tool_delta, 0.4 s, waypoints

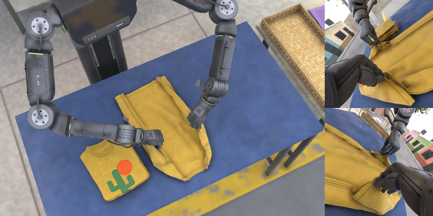R -84 1414 545, 5 100 2, 97 -5 24, 0, tips 12 43 103, 19 40 105, 1 45 107, -11 39 102, -23 40 92. L 71 1415 623, -4 100 -4, 69 6 72, 0, tips 13 -34 104, 18 -43 106, 3 -38 106, -10 -38 102, -23 -40 91. Base. Camera 2268, -4 90 44, 100 4 0

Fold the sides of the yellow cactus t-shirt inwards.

R485496483496499516500t508539471i495476485m504483490r500500500l500501500 L491499485503498485500t507459470i497527485m503513491r500500500
